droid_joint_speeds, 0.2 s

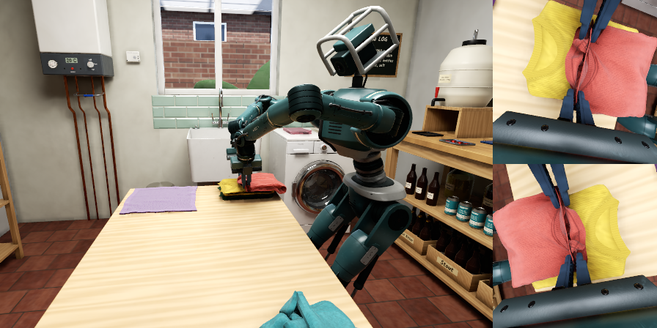R joints 94 39 -108 99 -74 61 -36, 450 -102 865, -8 33 -94, 100 0 -8, 7. L joints 103 20 -120 94 116 -49 -29, 448 10 863, -7 -31 -95, -100 -1 7, 7. Torso joints 355. Base. Camera 604 1072 1230, -14 -96 -26, -99 14 1

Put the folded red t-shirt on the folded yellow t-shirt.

[0.04, 0.00, 0.04, -0.02, 0.07, 0.08, -0.03, 0.96, 0.02, 0.03, 0.07, -0.02, 0.09, -0.12, -0.08, 0.96, 0.000, 0.000, 0.000, 0.00]
